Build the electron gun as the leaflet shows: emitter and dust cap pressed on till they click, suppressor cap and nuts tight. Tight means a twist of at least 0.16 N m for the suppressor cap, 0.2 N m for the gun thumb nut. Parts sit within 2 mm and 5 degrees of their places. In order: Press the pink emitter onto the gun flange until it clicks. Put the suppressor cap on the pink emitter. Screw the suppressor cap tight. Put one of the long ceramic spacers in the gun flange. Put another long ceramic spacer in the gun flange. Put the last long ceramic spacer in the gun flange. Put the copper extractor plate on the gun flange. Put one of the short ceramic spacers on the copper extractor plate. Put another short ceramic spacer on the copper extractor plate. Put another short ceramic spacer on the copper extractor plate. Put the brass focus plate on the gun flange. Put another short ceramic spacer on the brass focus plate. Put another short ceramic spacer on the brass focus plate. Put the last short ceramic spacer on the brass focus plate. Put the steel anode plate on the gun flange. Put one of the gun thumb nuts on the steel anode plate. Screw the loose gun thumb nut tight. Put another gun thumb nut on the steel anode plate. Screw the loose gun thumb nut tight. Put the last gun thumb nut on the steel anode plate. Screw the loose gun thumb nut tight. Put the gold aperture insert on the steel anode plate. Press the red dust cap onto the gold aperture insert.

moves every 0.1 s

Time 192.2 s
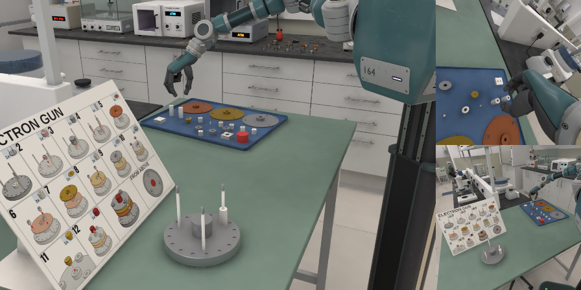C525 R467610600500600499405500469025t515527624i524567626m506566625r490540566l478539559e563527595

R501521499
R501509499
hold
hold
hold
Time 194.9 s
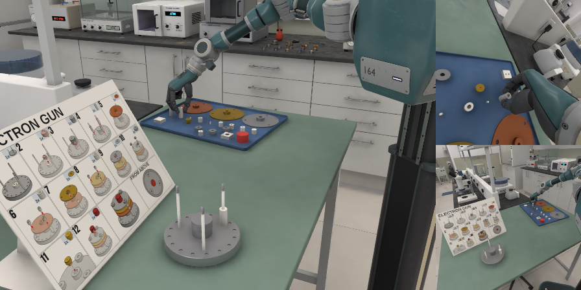C525 R467623600500600500405500469012t515533625i524560626m506561626r490540566l478539559e558532594

Rt502519493i499490496m500492496r500501498l501500498
Rt503530486i497485494m499487493r500500497
Rt503527488i497487495l501500497
Rt502525489i497486495m499487494r500500497
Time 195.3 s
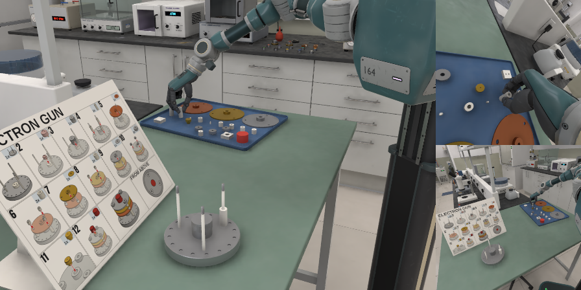C525 R467623600500600500405500469005t516539623i523559625m505559624r490540563l479539557e558532594

Ri497485494r500500497l501500498
Rt501523490l500500498
Rt501521491i498487495m501489495r500500497l500500498
Rt500519492i499488495m501491496l500500498
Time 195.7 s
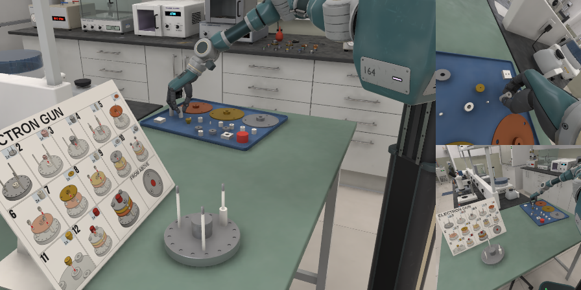C525 R467623600500600500405500469005t516538623i523559625m505558624r490540560l479539555e558532594

R501494499t500516493i499489495m501492496r500501497l500501498
R501485499t499515494i498490496m500493496l500501498
R501472498t499514495i498492497m500493497r500501498
R501460498t499517494i498492497m500492497r500501498l500501499
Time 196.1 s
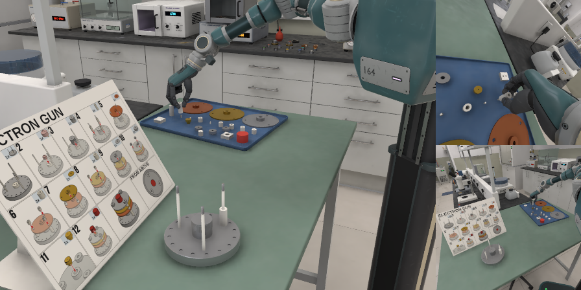C525 R467617600500600500405500469006t516537624i524558625m506559624r490541558l479540552e561529595

R502453495t500519492i497490496m500491496l500501499
R504449489r500501499
R506453479500498500500t500518493r499502499l500501499
R509463468500495500500
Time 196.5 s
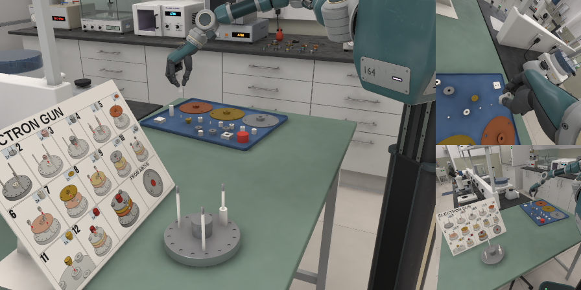C525 R469596596500600501405500468006t515538624i523558625m506559625r490542556l478541551e569521595

R512475458499491500500
R513486452499487500500
R514493449500485499500
R515497448500486500500
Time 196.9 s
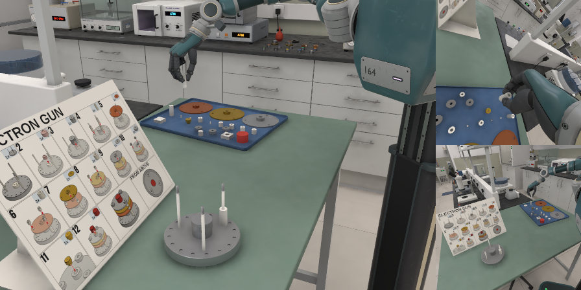C525 R474589576500600501412500452006t515537624i523558625m506559625r490543556l478542551e573518595

R516499447499487500500
R516500446499487500500
R515500446500487499500
R515500447500488500500
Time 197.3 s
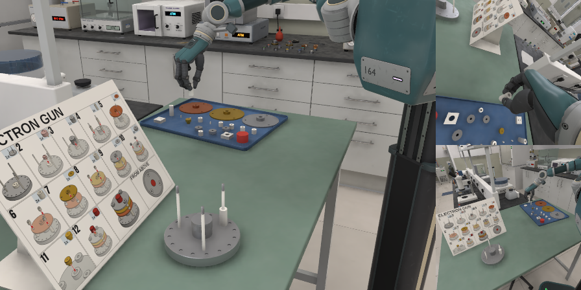C525 R481589553500600501423500436006t515537624i523558625m506559625r490543556l478542551e572516595

R515500447499488500500
R515499446499488500500
R514500445500487499500
R511500445500487500500
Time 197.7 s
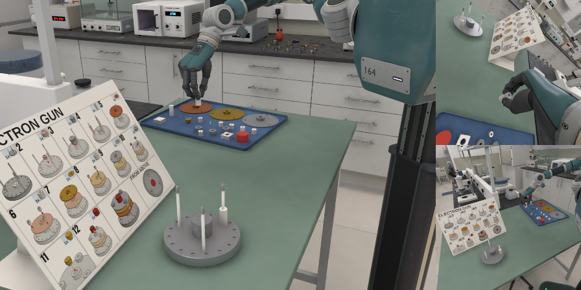C525 R487589530500600501437501422006t515537624i523558625m506559625r490543556l478542551e565518594

R508500445499488500500
R506500445499488500500
R503500444500487500500i499491497
R500500444500487500500
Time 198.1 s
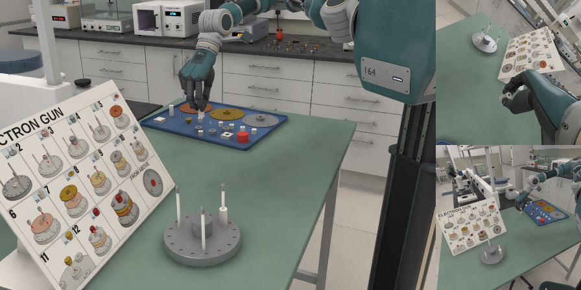C525 R489589506500600500453500412006t515537624i523558625m506559625r490543556l478542551e549526591

R498500445499488500500
R496499446499488500500
R494499445500488500500t500517494
R494499445500488500500e455529462
